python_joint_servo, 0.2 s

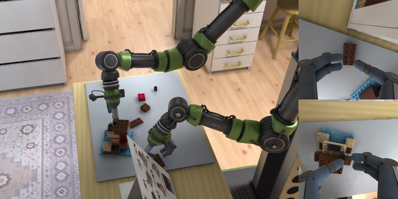R joints -10 39 67 35 -99 104, 677 -67 135, 1 -10 -100, 6 -99 10, 15, tips 0 -17 130, 12 15 130, -12 16 131. L joints -21 4 103 -23 -73 -144, 527 92 38, 0 0 -100, 97 25 0, 23, tips 0 21 129, 12 -20 131, -12 -20 131. Torso joints 692. Base. Camera 733 989 1200, -14 -72 -68, -98 18 0
right.servo_j([-0.176, 0.680, 1.175, 0.603, -1.735, 1.823])
right.gripper.move(0.015)
right.move_thumb(0.000, -0.017, 0.130)
right.move_index(0.012, 0.015, 0.130)
right.move_middle(-0.012, 0.016, 0.131)
left.servo_j([-0.373, 0.065, 1.791, -0.404, -1.274, -2.517])
left.gripper.move(0.023)
left.move_thumb(0.000, 0.021, 0.129)
left.move_index(0.012, -0.020, 0.131)
left.move_middle(-0.012, -0.020, 0.131)
torso.move(0.692)
base.move(0.000, 0.000, 0.000)

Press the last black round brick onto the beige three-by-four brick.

right.servo_j([-0.176, 0.683, 1.175, 0.603, -1.738, 1.825])
right.move_thumb(0.000, -0.017, 0.129)
left.servo_j([-0.373, 0.065, 1.790, -0.404, -1.273, -2.517])
left.move_thumb(0.000, 0.021, 0.130)
left.move_middle(-0.012, -0.019, 0.130)
